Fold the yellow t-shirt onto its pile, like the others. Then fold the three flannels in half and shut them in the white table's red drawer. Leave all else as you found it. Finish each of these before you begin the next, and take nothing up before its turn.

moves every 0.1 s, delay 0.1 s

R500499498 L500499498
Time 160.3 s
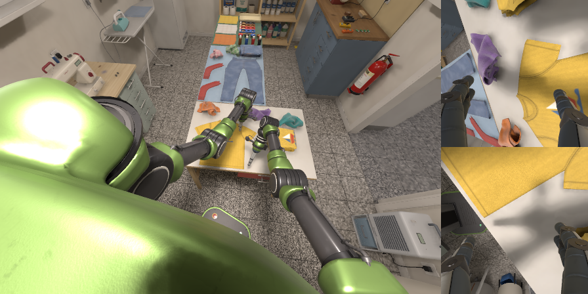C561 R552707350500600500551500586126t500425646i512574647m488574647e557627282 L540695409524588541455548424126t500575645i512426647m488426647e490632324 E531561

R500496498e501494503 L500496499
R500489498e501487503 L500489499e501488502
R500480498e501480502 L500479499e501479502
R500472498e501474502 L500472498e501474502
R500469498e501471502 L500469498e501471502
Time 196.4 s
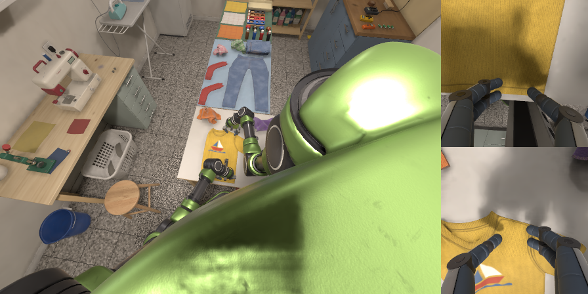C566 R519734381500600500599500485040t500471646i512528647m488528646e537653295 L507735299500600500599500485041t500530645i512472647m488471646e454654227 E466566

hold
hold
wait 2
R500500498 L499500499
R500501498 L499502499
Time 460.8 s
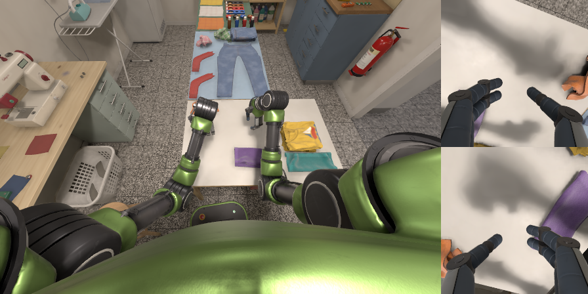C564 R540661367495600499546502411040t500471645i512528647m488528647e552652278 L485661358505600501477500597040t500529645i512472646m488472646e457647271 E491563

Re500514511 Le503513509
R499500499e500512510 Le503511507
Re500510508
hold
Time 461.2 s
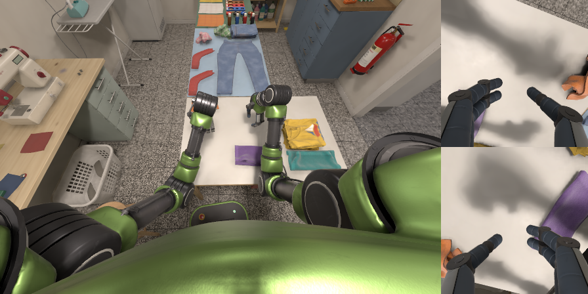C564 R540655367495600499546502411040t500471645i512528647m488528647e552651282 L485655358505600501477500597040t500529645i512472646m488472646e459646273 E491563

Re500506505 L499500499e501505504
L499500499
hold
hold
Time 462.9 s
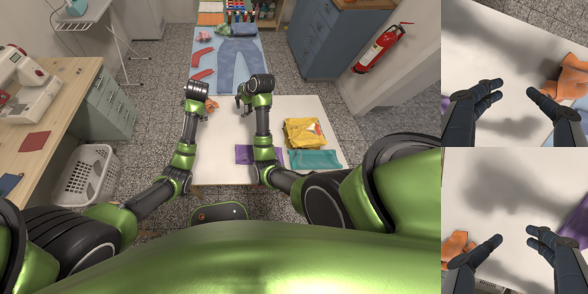C564 R526653381497600503550504414038t500472645i512527647m488527647e546647294 L475653374503600504475497597038t500528646i512473647m488473647e457642284 E491563

R471500527502497499500 L480500532503499500500
R471500527503497499500 L480500532503499500500
R471500527503497499500 L481500531
R472500527503497499500 L481500531502499501500
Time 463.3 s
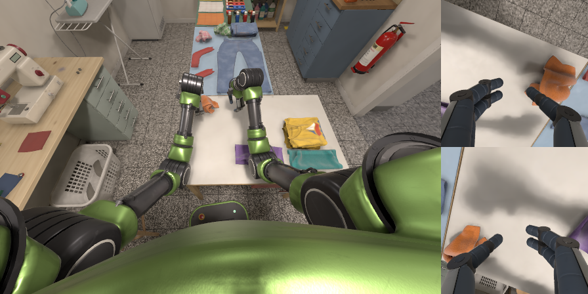C564 R517654390498600505553505416038t500472645i512527647m488527647e542643300 L469654385503600506474495596038t500528646i512473647m488473647e455638289 E491563

R472500526503497499500 L482500530502499501500
R474500525 L482500529502499501500
R475500523502498499500 L483500527502499501500
R477499522502498499500 L484500525502499501500
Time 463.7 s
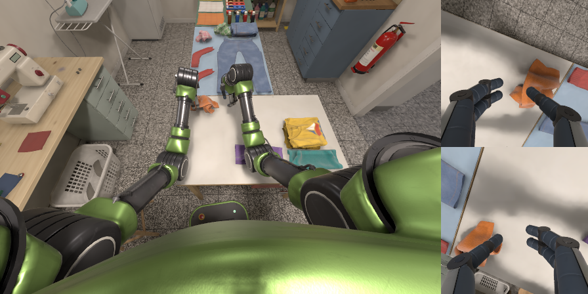C564 R508654399499600507556506417038t500472645i512527647m488527647e538638306 L463654395502600507473493596038t500528646i512473647m488473647e454634295 E491563

R479499520502498499500 L485500523502499501500
R480499518503498499500 L487500521502499500500
R482499516502498500500 L488499519502499500500
R485500513502498500500 L490499515
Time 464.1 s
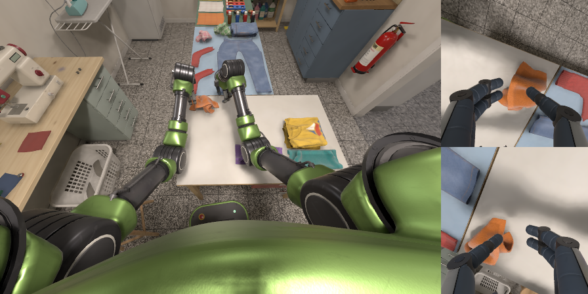C564 R501654406500600509558507419038t500472645i512527647m488527647e534634311 L458654403501600509472492596038t500528646i512473647m488473647e452630300 E491563

R490499509 L493499510
hold
R498499501
hold
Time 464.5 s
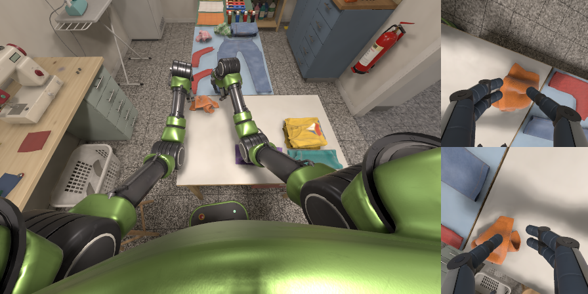C564 R497654410500599510559508420038t500472645i512527647m488527647e533631313 L456654407501600510472491595038t500528646i512473647m488473647e451627303 E491563

hold
R499501502500499500500t500503500i500496500m500496500 L499501502500501501500t500499500i500501500m500501500
R497504504499499500500t500505499i500495499m500495499 L498504505499502501500
R496507507499498500500t500503500i500497500m500497500 L497507507499504501500
R495509508498498500500t500506499i500495499m500495499 L497509508498505500500
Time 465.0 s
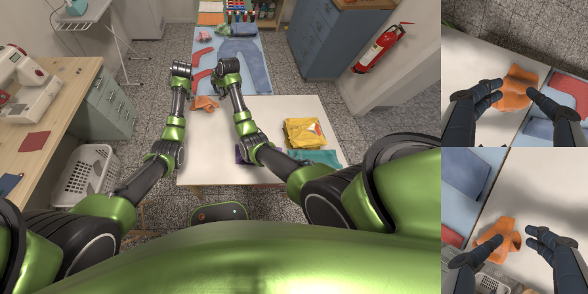C564 R497655411500599510560508420033t500474645i512525647m488525647e532631314 L455655408500600510472491596037t500528646i512473647m488474647e451627303 E491563

R494512509498498500500t500512496i500490497m500490497 L497512509498505500500
R494513510498497500500t500499500i500501500m500501500 L497514510497506500500
R493515510498497500500i500503501m500503501 L497515510497506501500
R493516509498497500500t500493503 L497516509497507501500
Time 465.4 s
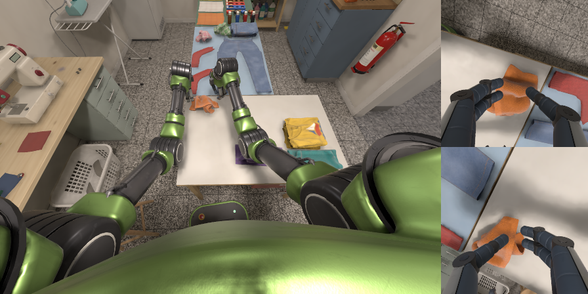C564 R495658414500600508562506422018t500483643i512518645m488518645e532628316 L455659411500600507478493597036t500527646i512474647m488474647e450624306 E491563

R493518509498497500500 L498518508497507501500
R493519509498497501500 L498519507497507501500
R494520508498497501500 L499521506497507500500
R494520507498497501500 L500521505497507500500
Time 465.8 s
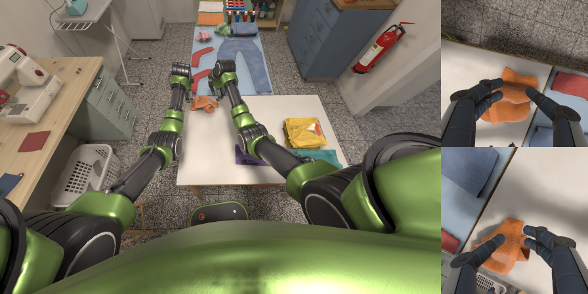C564 R493664417500600505564504424030t500476646i512523647m488523647e531624319 L454664414500600503485497599036t500527646i512474647m488474647e449620309 E491563

R495521505 L500521504497506500500
R495520505499498500500 L501520502498505500500
R496519504 L501519501499504500500
R497518503 L502518500499504500500
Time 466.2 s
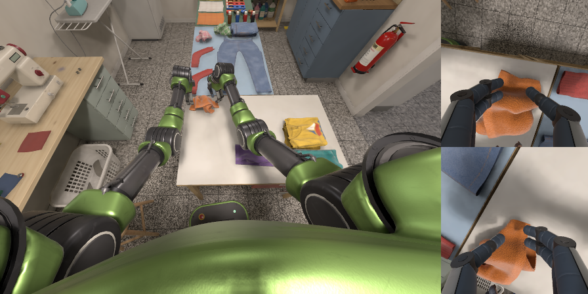C564 R491671419499600503566503425030t500476646i512523647m488523647e530621322 L454671416500600500492500600036t500527646i512474647m488474647e449616312 E491563

R497516502500499501500 L502516500
R498514501 L502514500500503500500
R499510500 L502509499
R500505499500500500500
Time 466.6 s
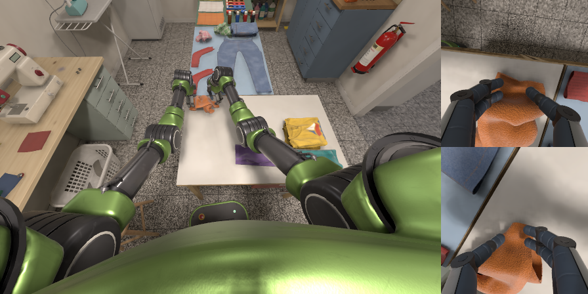C564 R490677421499600502567503426030t500476646i512523647m488523647e529619323 L454677417499600499496501600036t500527646i512474647m488474647e449615313 E491563

L501501498
L500500498500500500500
hold
hold
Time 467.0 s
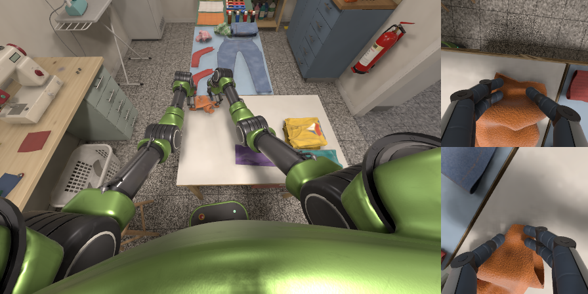C564 R490678421498600502567503426030t500476646i512523647m488523647e529619324 L455679417499600499497501600036t500527646i512474647m488474647e449614313 E491563

hold
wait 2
L500498497
hold
hold
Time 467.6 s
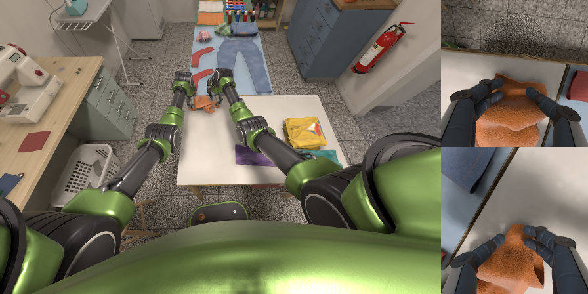C564 R490678421499600502567503426030t500476646i512523647m488523647e529619324 L455679417499600499497501600036t500527646i512474647m488474647e449614313 E491563

hold
hold
R500498498500496500500
R500498497500493500500
R500498496500489500500 L500499498500499500500
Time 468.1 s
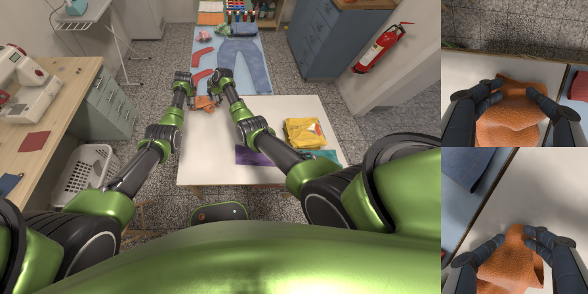C564 R490678421499600502569503427030t500476646i512523647m488523647e529619324 L455679416499600499497501600036t500527646i512474647m488474647e449615313 E491563

R500499495500486500500 L500499498500498500500
R500499495500485500500 L500500498
R500499495500484500500 L500500498499498500500
R500499496500486501500 L500500499499498499500
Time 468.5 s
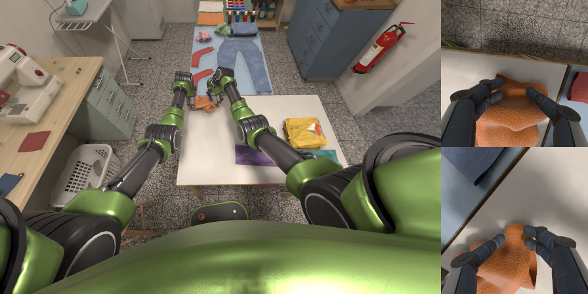C564 R490678420499600502579502438030t500476646i512523647m488523647e530618325 L455679416500600498496502600036t500527646i512474647m488474647e449615313 E491563

R500499496500488501500
R500500497500492501500 L500499498500499500500
hold
R500499498500498500500
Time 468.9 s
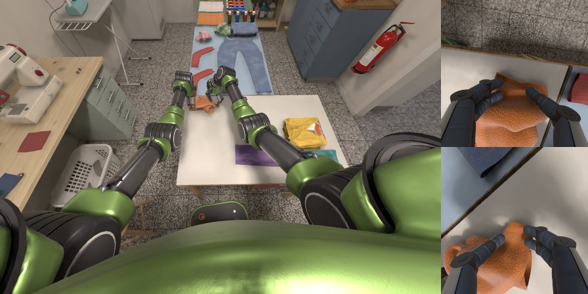C564 R489678419497600502586503448030t500476646i512523647m488523647e531617326 L455679416500600497494503600036t500527646i512474647m488474647e449613314 E491563

hold
hold
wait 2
R500500498 L499501498
R500502498 L499502498
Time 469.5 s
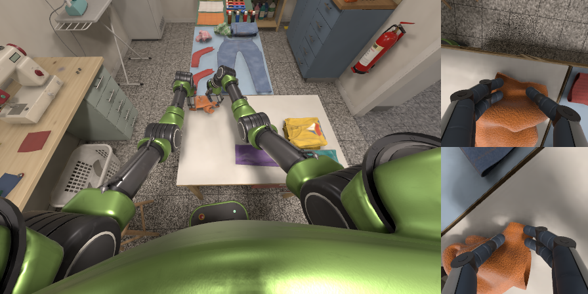C564 R489678419497600501586503449030t500476646i512523647m488523647e531616326 L455679416500600498494502600036t500527646i512474647m488474647e449614313 E491563

R500503498 L500503498
R500503498 L500503499
R500503499 L500504498
R500503499 L500503498
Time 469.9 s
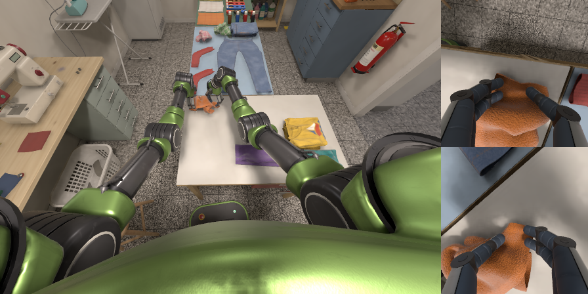C564 R489680419497600501586503449030t500476646i512523647m488523647e530616326 L455680416500600498494502600036t500527646i512474647m488474647e449614314 E491563

R500503499 L500503498
R500502498 L500503498
R500503498
R500503498
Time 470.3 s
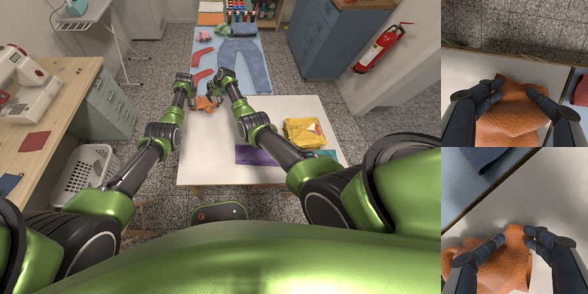C564 R489681419497600502586503449030t500476646i512523647m488523647e530616327 L455681417500600498494502600036t500527646i512474647m488474647e449613314 E491563

hold
hold
Rt500499499i500501500 Lt500501500
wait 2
Rt500499500
Rt500499501m500501500
hold
Lm500500499
Ri500501500 Li500500499
Rm500501501
hold
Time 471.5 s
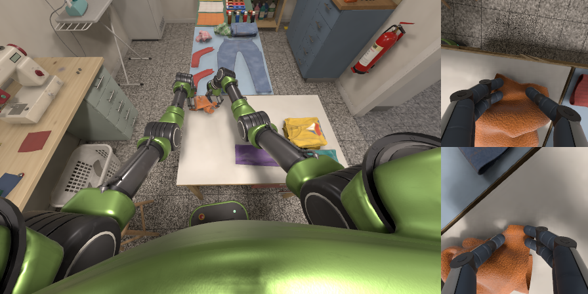C564 R489681420497600502586503449031t500476645i512523646m488524647e530615327 L454681417500600498494502600036t500527645i512474646m488474646e449613315 E491563

R501502498t500504500i500496500m500496500 Lt500496500i500504500m500503500
Rm500495500 L500503497m500503501
Rt500504500 Lm500503501
Rt500504500i500496500m500495500 L500503497t500496501i500504501m500504501
R500503498t500504500i500496500m500495500 Lt500496500m500505500
Rt500504500i500496500 Lt500496500i500504500m500505500
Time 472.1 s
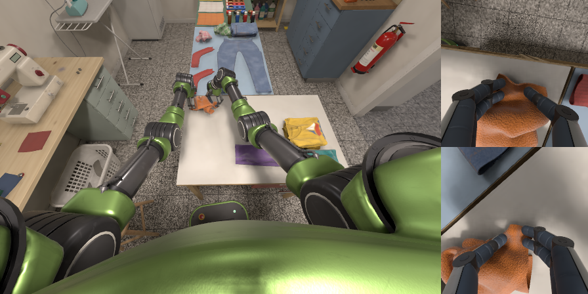C564 R489681420497600502586503449023t500479645i512520646m488519646e530615327 L454681417500600498494502600029t500523645i512477646m488477647e449613315 E491563

Rt500504500i500496500m500496500 L500504497t500495500i500505500m500506500
Rt500504500i500496500m500496500 Lt500495500i500505500m500505500
Rt500504500i500496500m500496500 Li500505500m500505500
Rt500505500i500496500m500496500 Lt500495500i500505500m500505500
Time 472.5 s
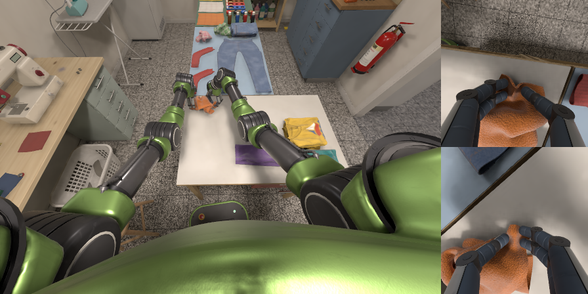C564 R489681420497600502586503449015t500483645i512515646m488515646e530615327 L455681417500600498494502600019t500519645i512482647m488482647e449613315 E491563

R501503498i500496500m500496500 Lt500496500i500505500m500505500
Rt500503500i500496500m500495500 Lt500496500i500505500m500505500
Rt500499500i500496500m500495500 Lt500496500i500505500m500505500
Ri500495500m500495500 Lt500496500i500505500m500505500
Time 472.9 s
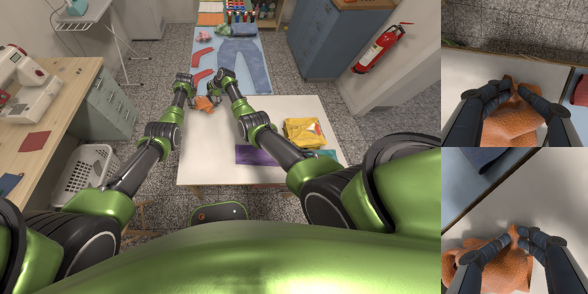C564 R489681420497600502586504449009t500485646i512512646m488511647e530615327 L455681417500600498494502600010t500514645i512487646m488487647e449613315 E491563

Ri500495500m500494500 Lt500496500i500504500m500505500
Rt500501500i500495500m500494500 Lt500495500i500505500m500506500
Ri500494500m500494500 Lt500499500i500505500m500506500
Rt500501500i500494500m500494500 Lt500500499i500506500m500507500
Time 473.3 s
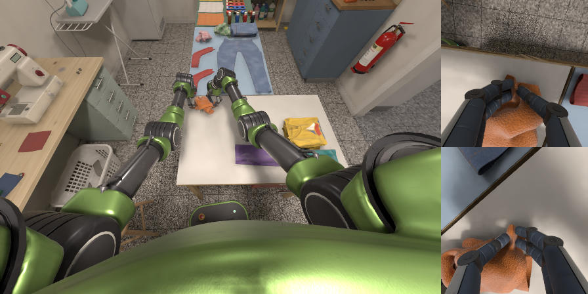C564 R489681420497600502586503449007t500483646i512508647m488507647e530615328 L454681417500600498494502600004t500512646i512490647m488491647e449613315 E491563

Ri500494499m500498499 Lt500500499i500507499m500502499
R500503498t500505498i500496498m500495498 L499504498t500498499i500502499m500503498
Rt500516494i500489495m500487494 Lt500488495i500508496m500509495
Rt500525487i500482490m500480489 L499503498t500478490i500515492m500517492
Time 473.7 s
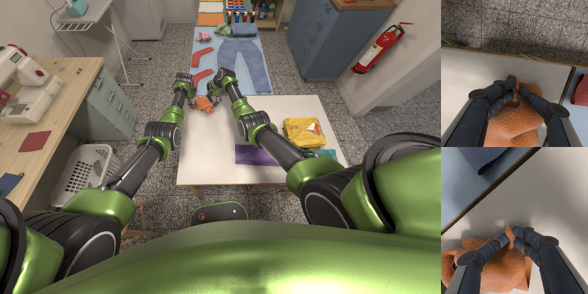C563 R489681420497600502586503449005t500483646i512504647m488505647e530615328 L454681417500600498494502600004t500514646i512493647m488493647e449613315 E491563

Rt500529484i500479488m500477487 Lt500471484i500522488m500523488
R501503498t500528485m500478488
L500503497t500473485i500521489
R501503498
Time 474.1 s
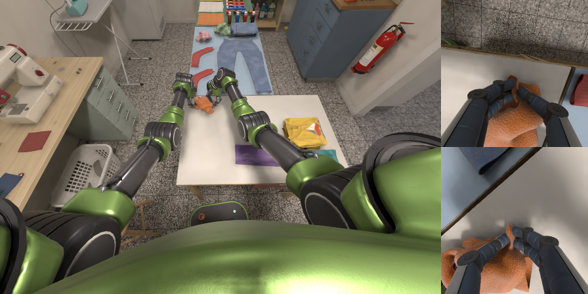C564 R489681420497600502586503449002t500484645i512503646m488504647e530615327 L455681417500600498494502600000t500511645i512493646m488495646e449613315 E491563

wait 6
L500504498
R501504498
hold
R501503498 L500503497
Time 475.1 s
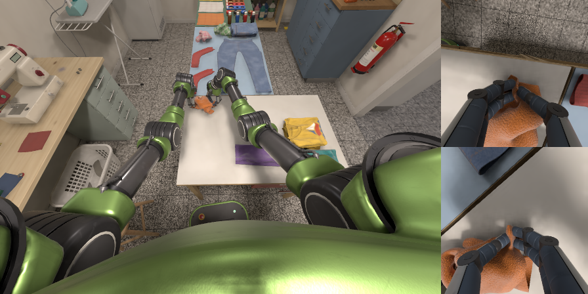C564 R489681420497600502586504449002t500484645i512503646m488504647e530615327 L455681417500600498494502600000t500511645i512493646m488495646e449612315 E491563

hold
hold
R501504498
hold
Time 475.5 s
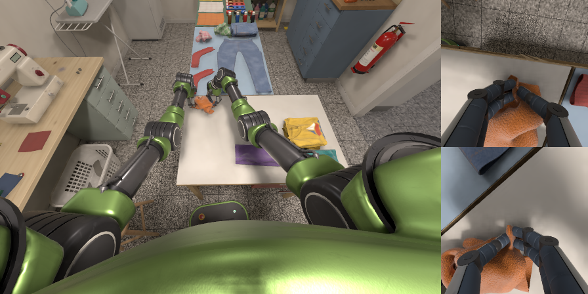C564 R489681420497600502586503449002t500484645i512503646m488504647e530615327 L455681417500600498494502600000t500511645i512493646m488495646e449613315 E491563

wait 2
R502497497 L500498497500498499500
R503490495500501499500 L499493496501496499500
R505482494500502499500 L499486494502495499500
R505475492 L499480493503494499500
